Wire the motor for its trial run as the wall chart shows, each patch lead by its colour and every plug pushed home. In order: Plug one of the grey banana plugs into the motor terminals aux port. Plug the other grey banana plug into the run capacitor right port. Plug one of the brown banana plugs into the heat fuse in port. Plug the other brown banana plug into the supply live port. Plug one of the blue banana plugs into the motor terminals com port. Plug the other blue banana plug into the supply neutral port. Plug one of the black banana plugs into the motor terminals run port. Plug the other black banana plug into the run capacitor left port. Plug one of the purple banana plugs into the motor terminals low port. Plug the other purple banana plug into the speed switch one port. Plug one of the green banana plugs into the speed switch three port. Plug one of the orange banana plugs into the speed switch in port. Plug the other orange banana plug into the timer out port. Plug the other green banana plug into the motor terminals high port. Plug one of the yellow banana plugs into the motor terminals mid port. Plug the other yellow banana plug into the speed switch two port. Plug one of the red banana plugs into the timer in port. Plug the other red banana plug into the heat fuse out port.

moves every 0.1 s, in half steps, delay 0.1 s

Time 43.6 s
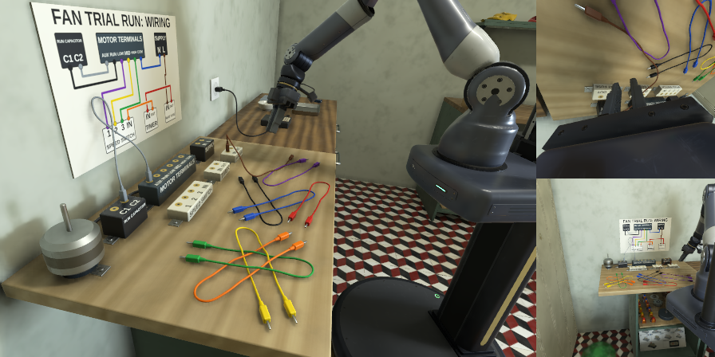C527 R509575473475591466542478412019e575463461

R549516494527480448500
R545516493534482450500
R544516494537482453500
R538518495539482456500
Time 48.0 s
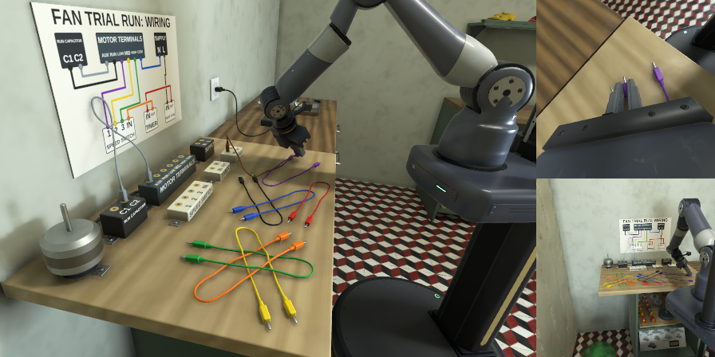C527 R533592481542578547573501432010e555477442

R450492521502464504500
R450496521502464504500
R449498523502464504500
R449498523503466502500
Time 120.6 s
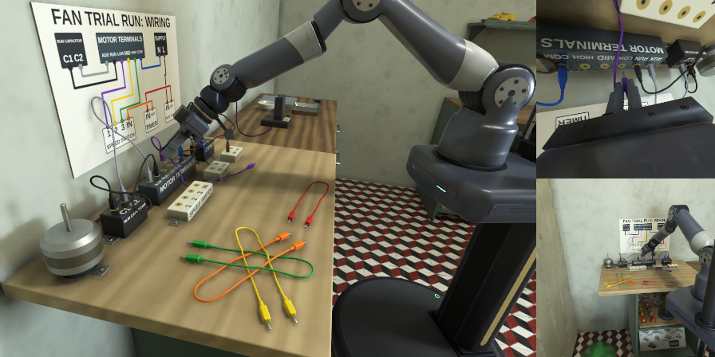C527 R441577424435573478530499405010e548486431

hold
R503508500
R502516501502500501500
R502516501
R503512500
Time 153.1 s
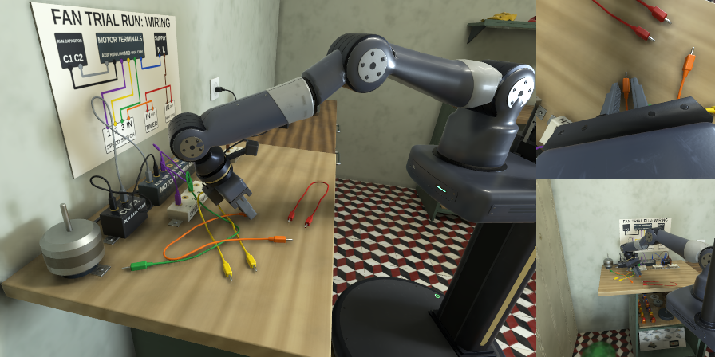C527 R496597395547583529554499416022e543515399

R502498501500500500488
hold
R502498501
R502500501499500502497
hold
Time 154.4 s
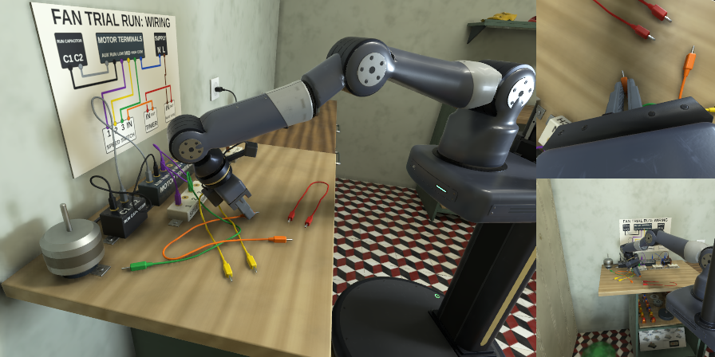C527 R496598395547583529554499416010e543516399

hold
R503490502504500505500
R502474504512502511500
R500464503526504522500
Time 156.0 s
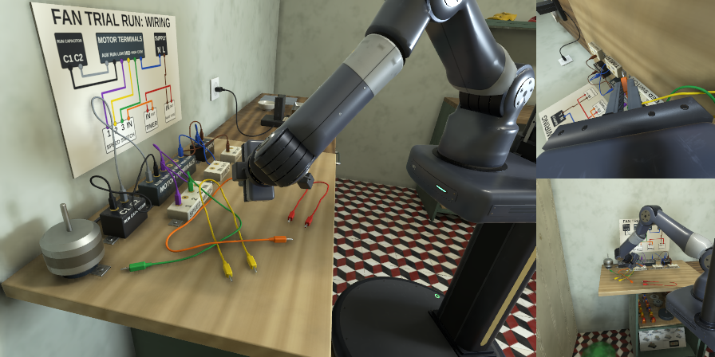C527 R491578401467554578507584445010e560484384

R476474530479476549500
R475476531468476544500
R473478530463478537500
R471482531455482532500
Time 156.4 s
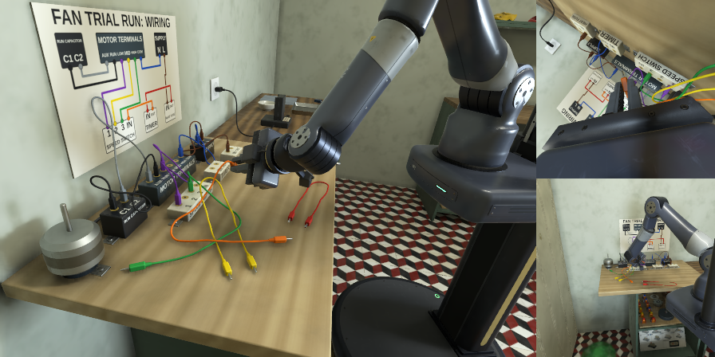C527 R485573408436545562488574434010e562474391

R467488525451486526500
R464494523449488520500
R462502522448490514500
R461508516447492509500
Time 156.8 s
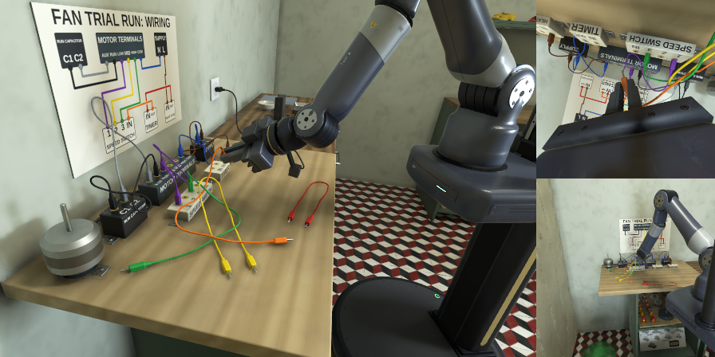C527 R478571413420547538484544412010e562468403

R462512512450492504500
R457520511456494500500
R456528510464498496500
R459538510478500496500
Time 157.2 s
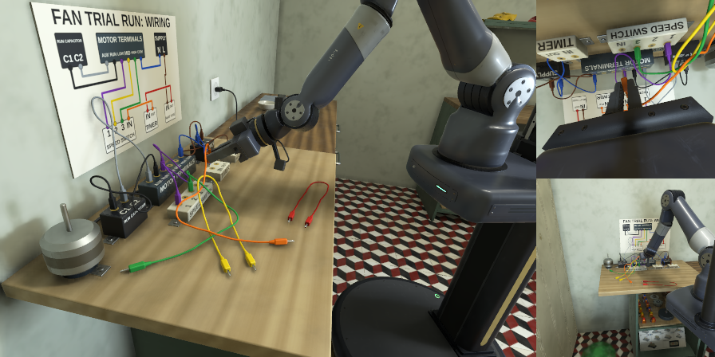C527 R469574416417554515488509401010e559469414

R470540508
R484532505
R496516502
R502506501
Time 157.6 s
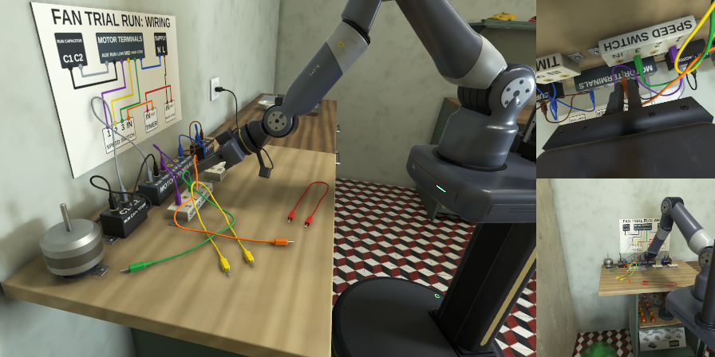C527 R462582418418556509489500401010e554476417

hold
hold
hold
hold
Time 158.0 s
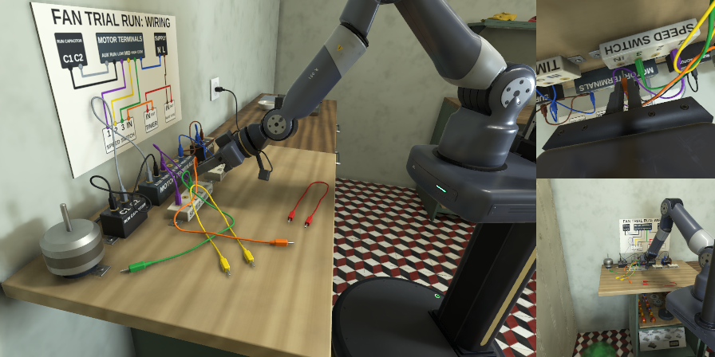C527 R462583418418556509489500401010e553477416

hold
R500504500
R500512500
R500514500
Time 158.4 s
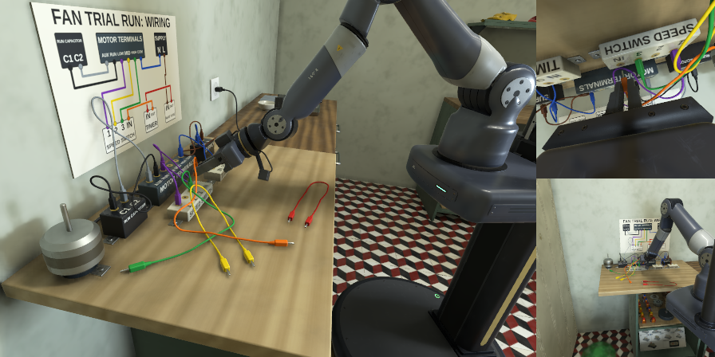C527 R462584418418556509489500401010e553478416

R502512501
R502512501
R502514501
R502514501500500497500
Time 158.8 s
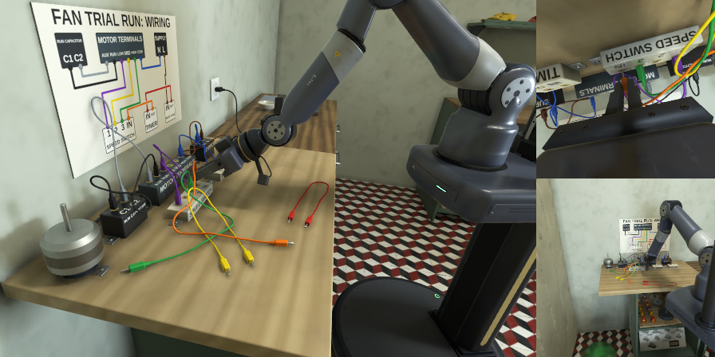C527 R462586417417556509489500401010e551480416

hold
hold
R502506501
R502500501
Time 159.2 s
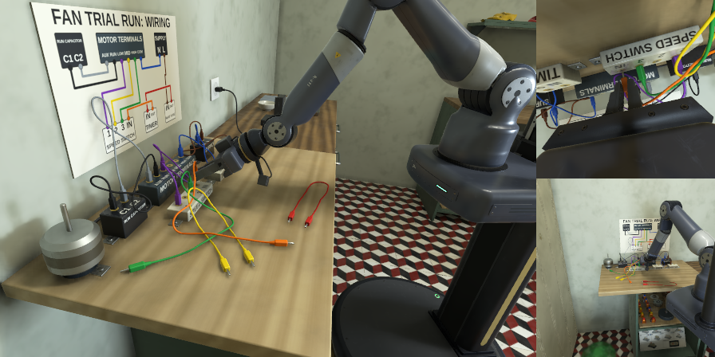C527 R462586417417555509488500401010e551480416

R502496501
R504494501
R504498501
R503504500
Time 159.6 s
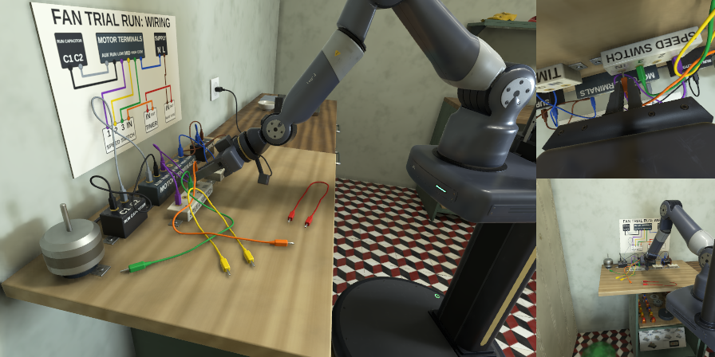C527 R462586417418557509489500401010e552479416

R503510500
R503512500
R503510500500500500500
hold
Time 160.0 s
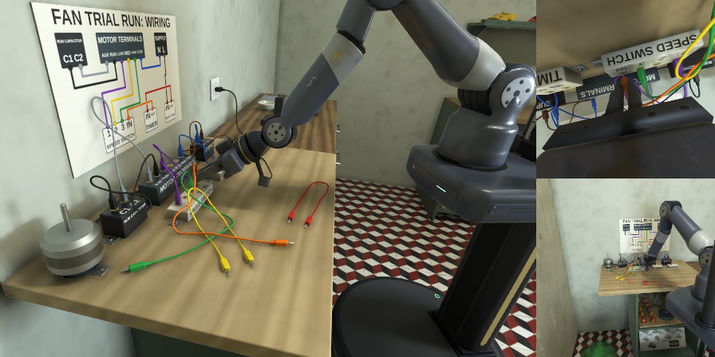C527 R462587418418556510488500401010e551481416

hold
R503510500
R502520501
R502526501
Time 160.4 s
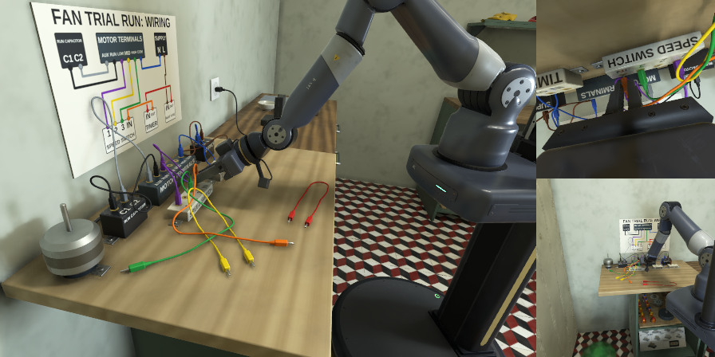C527 R462588418417556510488500401010e551481416

R503534500
R503534500
hold
R506516499
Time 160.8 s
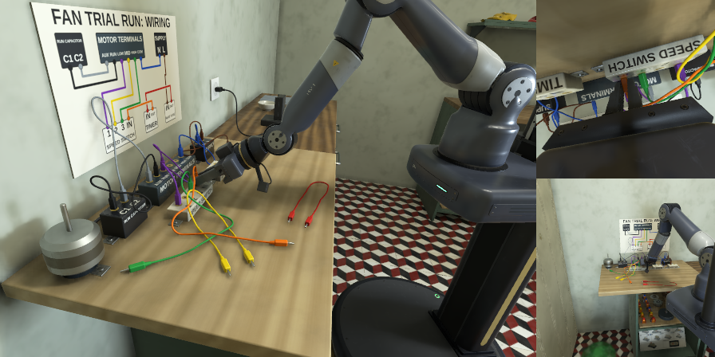C527 R462590418416554510488500401010e550483416

R506508499
R506500499
R506494499
R506492499
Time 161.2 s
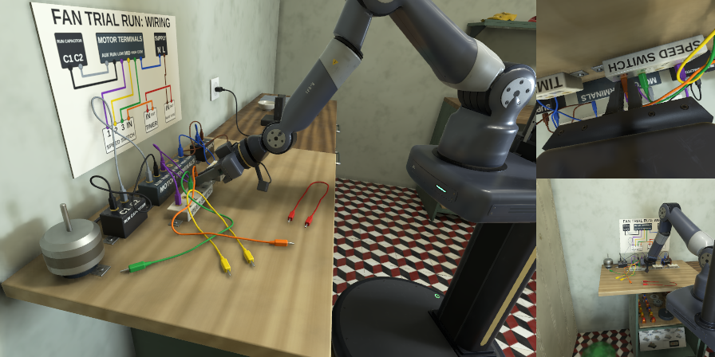C527 R462590418417555510488500401010e550483416

hold
hold
R503498500
hold
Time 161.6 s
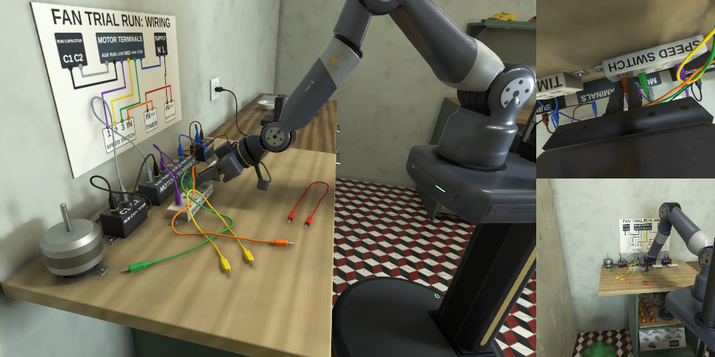C527 R462590418418556510488500401010e550482416

hold
R503498500500500500500
R502498501
hold
hold
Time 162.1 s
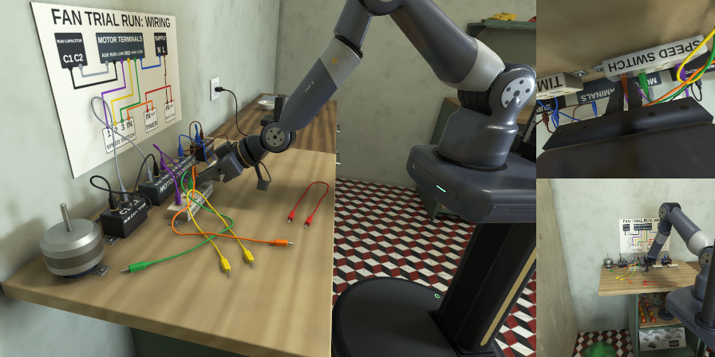C527 R462590418418556510488500401010e550482416

hold
R502498501500500500510
R502498501500500500509
hold
hold
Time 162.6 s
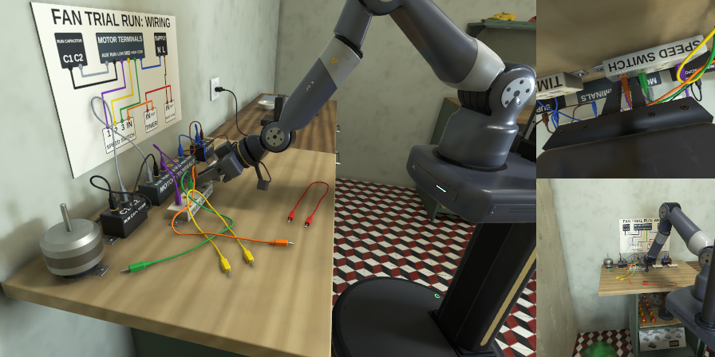C527 R462590418418556510488500401019e550482416

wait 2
R524476498500500497500
R545452496
R556438494508504503500
R557440492515508506500
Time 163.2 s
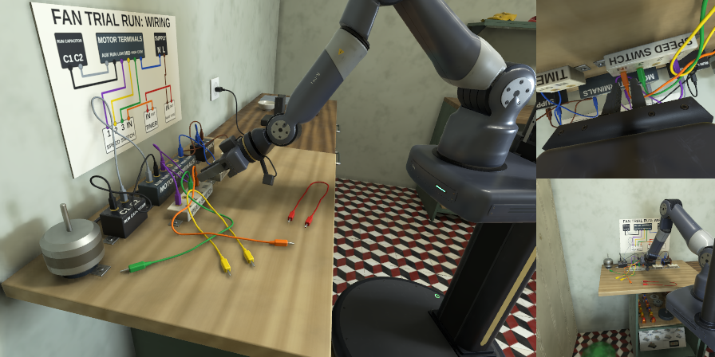C527 R466585417419557510488500401019e554476416

R555448485525514506500
R549460484534520505500
R544476473539522501500
R541484463540524496500
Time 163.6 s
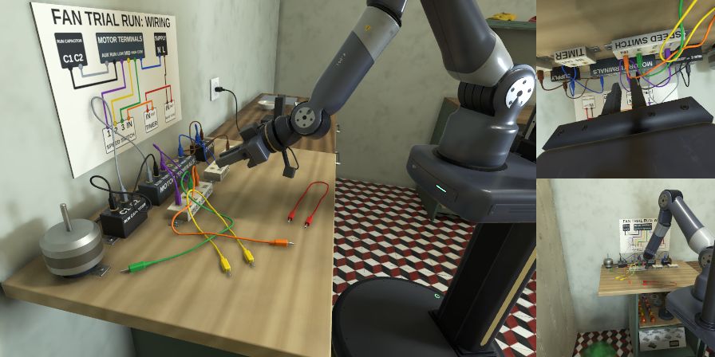C527 R478574414418551527478517404019e561468407

R537494455537526490500
R535504451533530485500
R531510451525534476500
R529512449518538468500
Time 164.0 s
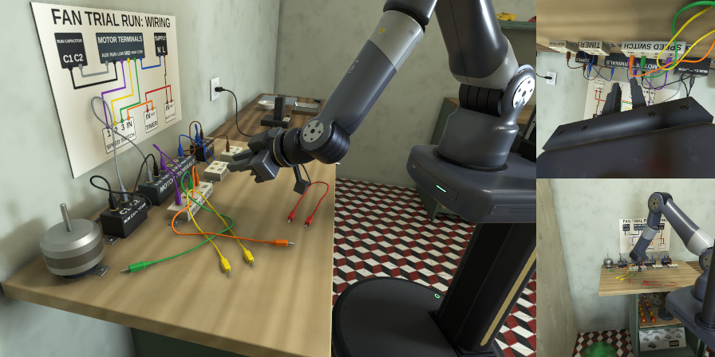C527 R486572405430545555463544418019e564472391

R529514449507540463500
R529514449496538458500
R528512454484532454500
R526512457476528451500
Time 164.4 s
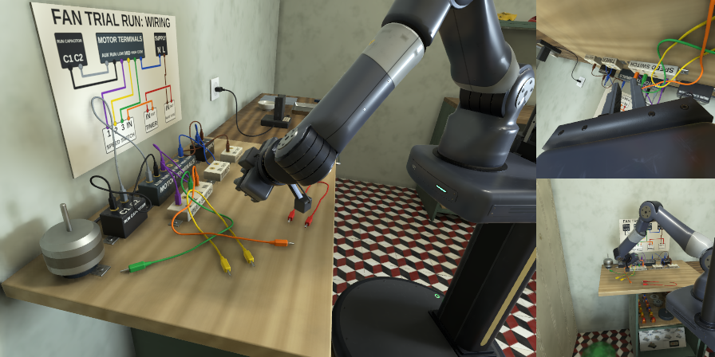C527 R492575393462556574456560433019e563481381

R523510462474522451500
R520510465468518452500
R519508467465512453500
R519510470462508453500
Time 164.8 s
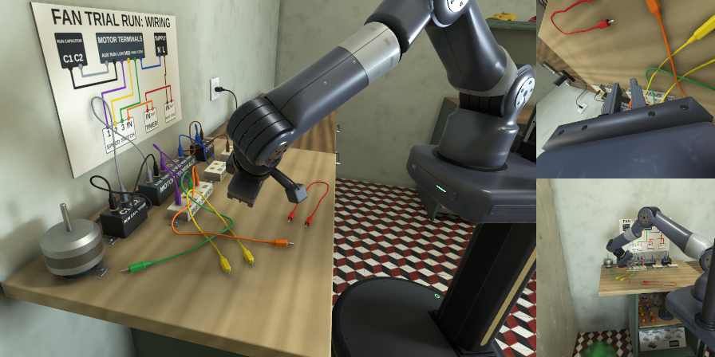C527 R496578383499577564467560427019e559487382

R519510470458504455500
R518510471457500457500
R517514473456498458500
R516518477454496462500
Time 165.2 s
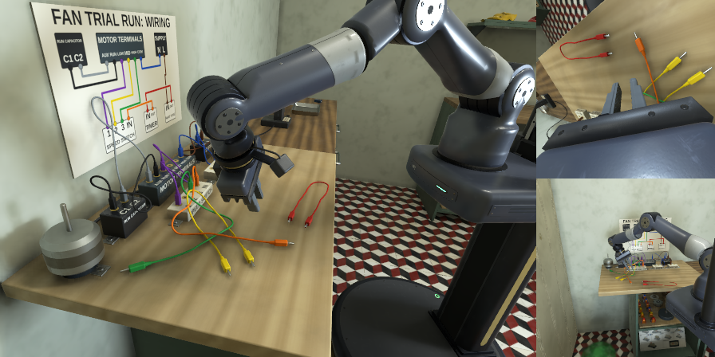C527 R500580376530588538483544412019e553494387

R516520482451494462500
R512520487453494466500
R509518494464496474500
R507514500475498484500
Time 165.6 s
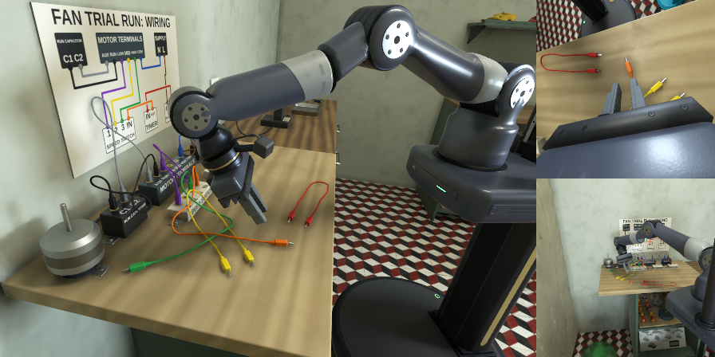C527 R503584371553584509495513401019e547506393

R504508501484498491500
R502502501491498496500
R502500501
hold
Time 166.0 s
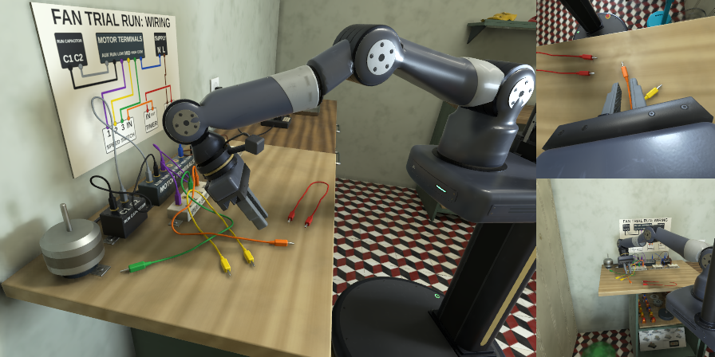C527 R503586371560580498498500400019e544511396

hold
hold
R516508502
R530518502500498500500
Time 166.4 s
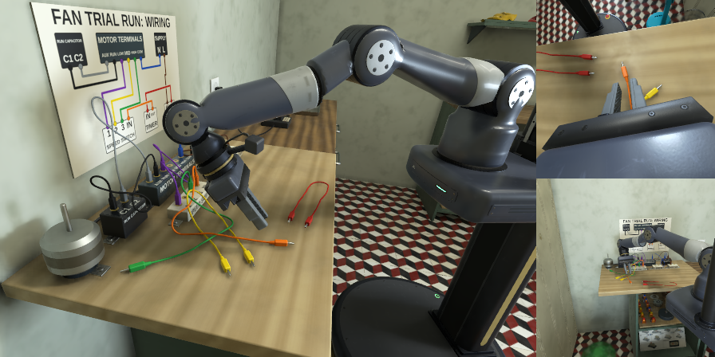C527 R504587371560580498497500400019e544511396

R539528501
R540536502500498500500
R529536504
R513528502
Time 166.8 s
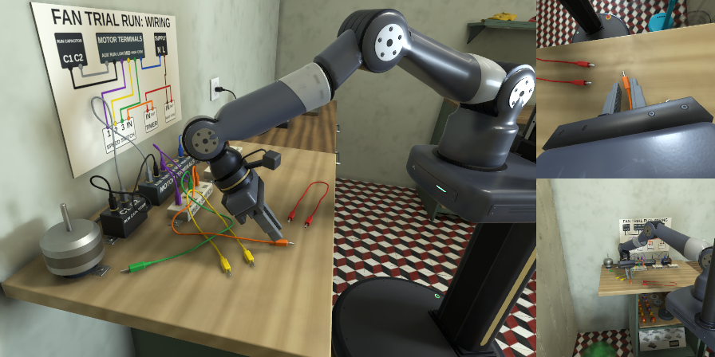C527 R512594371560580499499500400019e546505395

R504518501
R502508501
hold
hold
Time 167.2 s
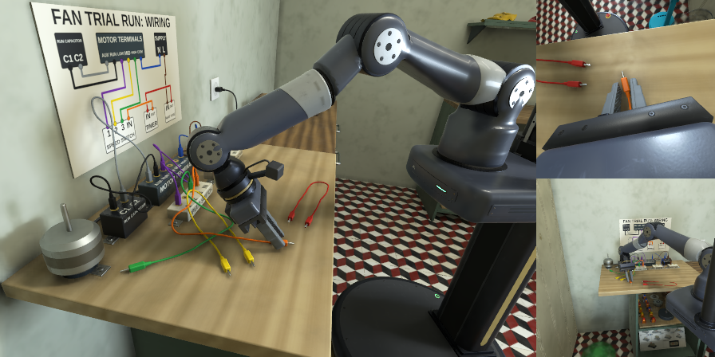C527 R512597371560580499499500400019e546507395

R502498501500500500491
hold
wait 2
R500498503500500500497
hold
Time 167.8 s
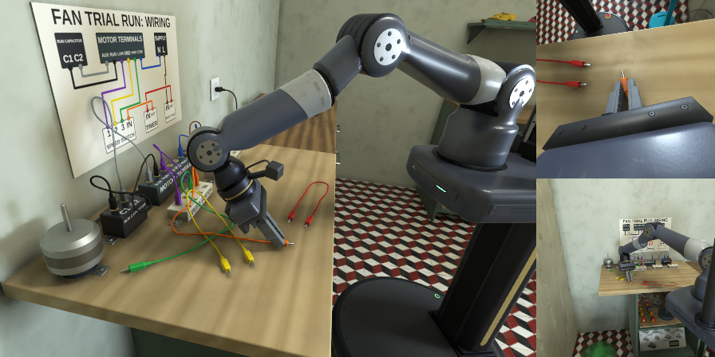C527 R512597371560580499499500400010e546507395

hold
R503502502
R503504502500500500495
R503506502
hold
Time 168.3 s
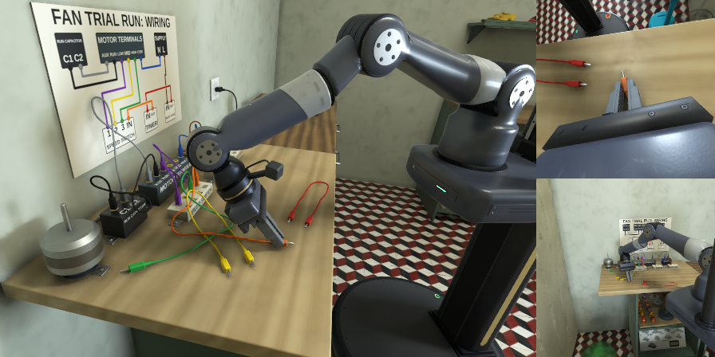C527 R512597371560580499499500400010e546507395

hold
R503486502505498506500
R501466506515498513500
R497452510528500523500
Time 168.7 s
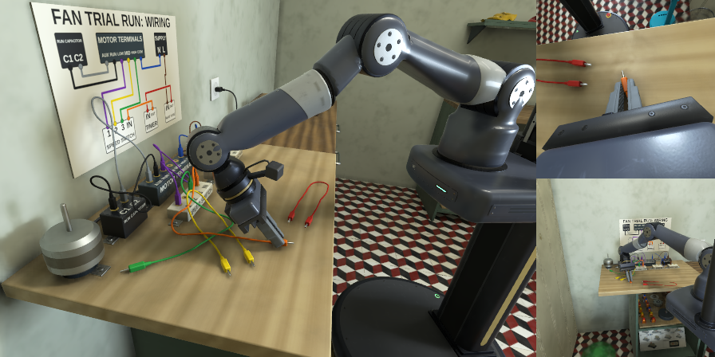C527 R512597371559581501500502400010e546506395

R495452521539502531500
R491458533545502537500
R488468543546502538500
R485478551545502540500
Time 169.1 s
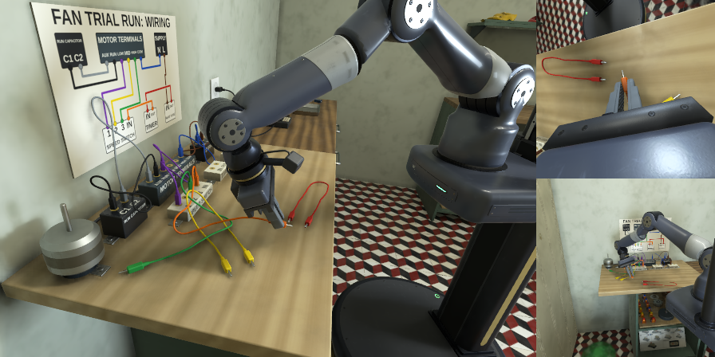C527 R511587375541588523495528404010e553491390

R482484556541500542500
R481488560540498544500
R480490565537494544500
R481490568533490546500
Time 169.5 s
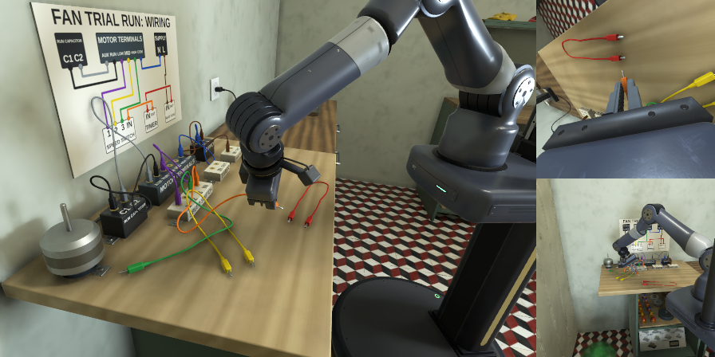C527 R507584387514584552482554418010e558483387

R479488574532486548500
R476488581526482549500
R474488587519478548500
R473488589509476546500
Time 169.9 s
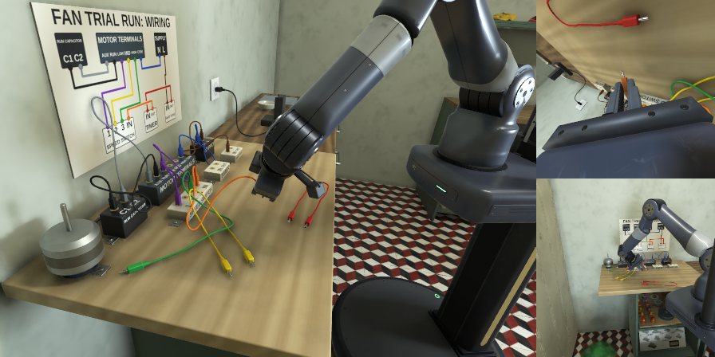C527 R502582403481569570469564429010e562477388

R473488592498478543500
R472488593486480537500
R473490592478482531500
R473490592473486527500
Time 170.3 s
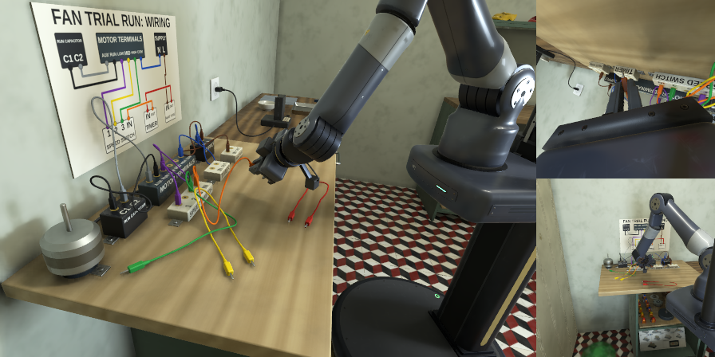C527 R496580422449557564462552424010e562471398

R470490589467490525500
R462490584463492520500
R451496575463492517500
R433502558465490514500
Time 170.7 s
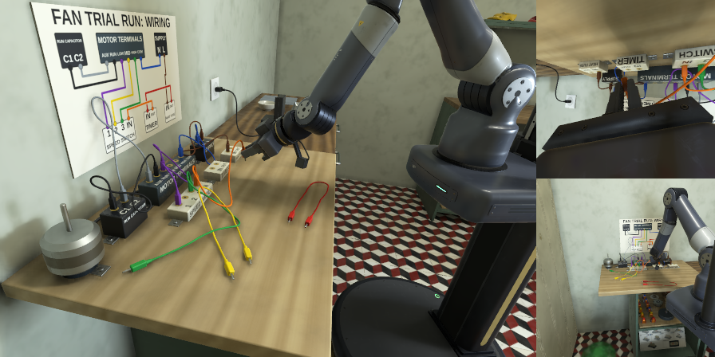C527 R489578441434559546461525411010e561466418

R423510538469488512500
R431516524480490508500
R446518513491496506500
R468514504
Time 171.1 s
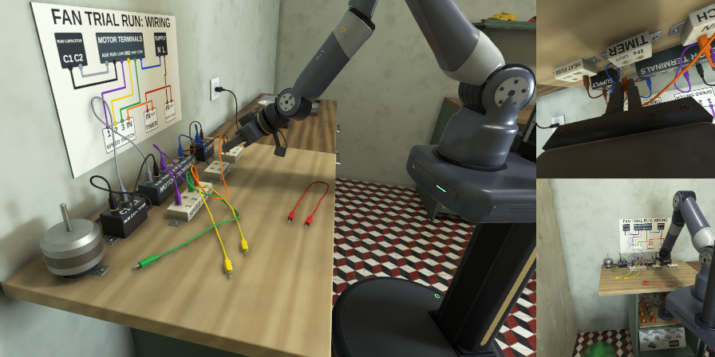C527 R474580451426561527467502406010e558470431

R487510501
R497504500500498500500
hold
R503500500
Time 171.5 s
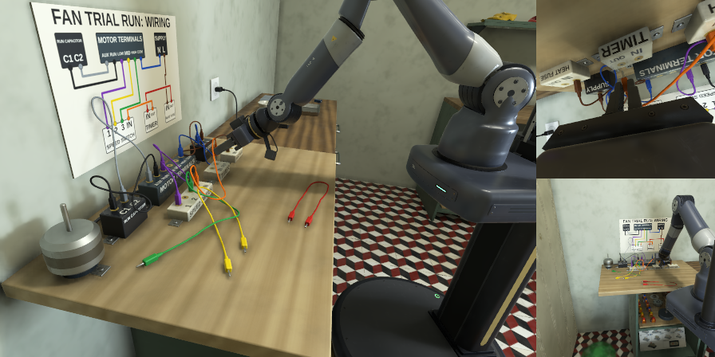C527 R470583452425561526468500405010e555474432

hold
hold
hold
R500504500
R500512497499500502500
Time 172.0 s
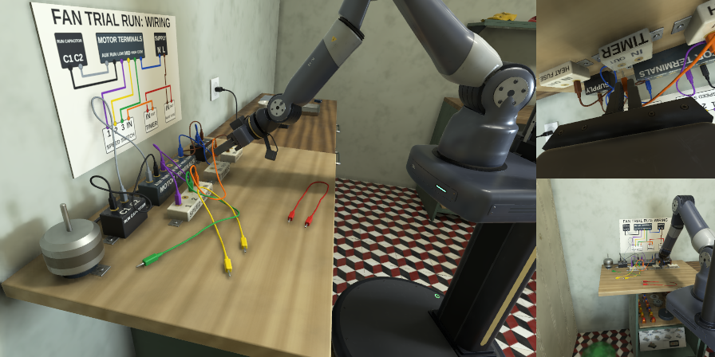C527 R470583451425561526468500405010e555474432

R500514497
R500510500
R502512501
R503514500
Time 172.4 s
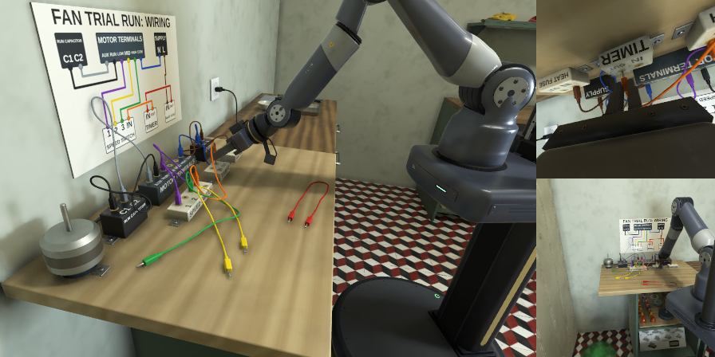C527 R469586451424560525468500405010e554476432

R503516500
hold
hold
R500510500
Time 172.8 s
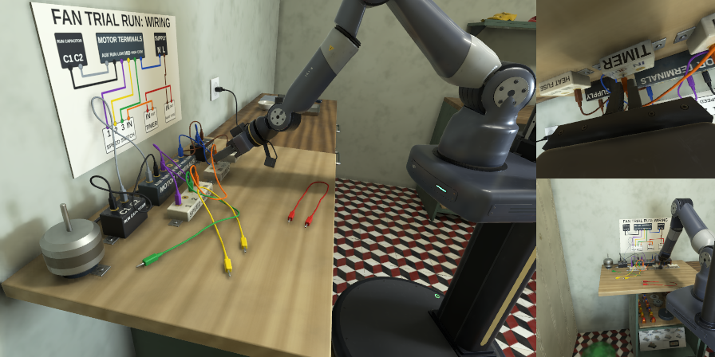C527 R470588451424560526468500405010e553478432

R500516500
R500520500
R500526500500500497500
R500532500
